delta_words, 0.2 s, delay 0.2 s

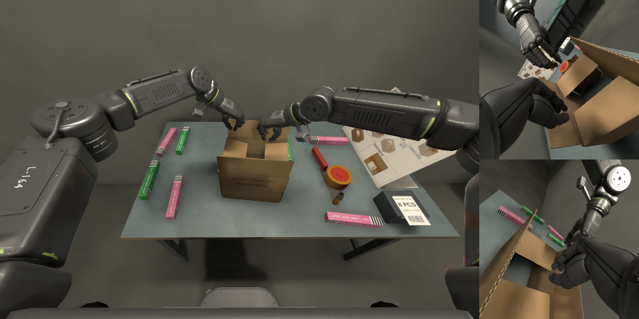R 90 401 428, -3 98 18, -91 -10 40, 9, tips 13 27 104, 18 46 106, 3 52 105, -11 48 102, -23 48 92. L -21 413 494, 3 98 17, -100 2 7, 5, tips 13 -28 105, 18 -42 105, 3 -48 105, -10 -52 102, -24 -48 92. Base. Head 0 50. Camera 708, 0 77 64, 100 0 0

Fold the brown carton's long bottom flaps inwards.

R left 41 up 9 near 74 tipaway 3 cw 23 tipleft 10 close 9t500506500i500496499m500492500r500494500l500495500 L right 41 up 21 away 59 tipaway 5 ccw 16 tipright 5 close 5t500492500i500501500m500507500r500508500l500504500 B500500500
